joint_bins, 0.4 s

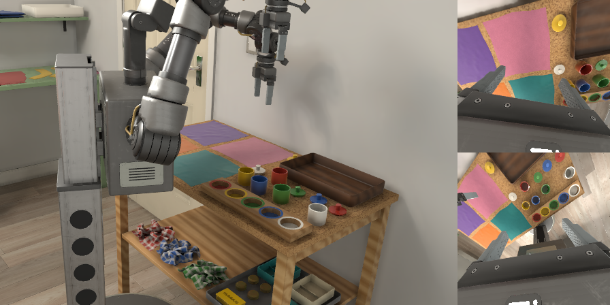R joints 165 -11 -147 69 -25 92 -170, 457 -22 460, 0 0 -100, 0 -100 0, 110. L joints 137 22 -130 87 -74 44 146, 554 263 243, 0 0 -100, 0 -100 0, 110. Torso joints 595. Base. Camera -97 -1339 687, 29 88 -36, 95 -29 6

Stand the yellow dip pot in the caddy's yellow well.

127 128 127 127 129 129 128 255 127 127 128 126 128 129 127 255 128 132 128 132
